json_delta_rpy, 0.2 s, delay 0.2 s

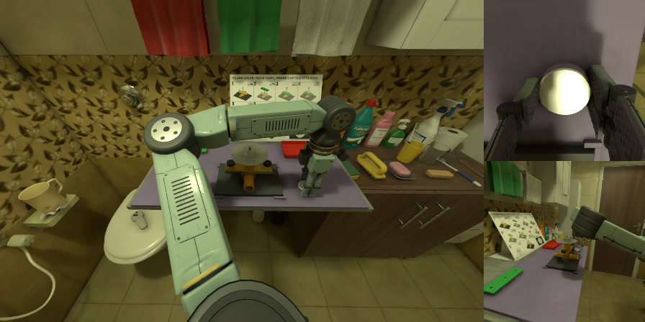R 611 -180 33, 0 0 -100, -100 -6 0, 46. Base. Camera 240 6 438, 76 6 -65, 7 -100 0

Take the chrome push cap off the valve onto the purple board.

{"arm": {"grip": 0.50}}
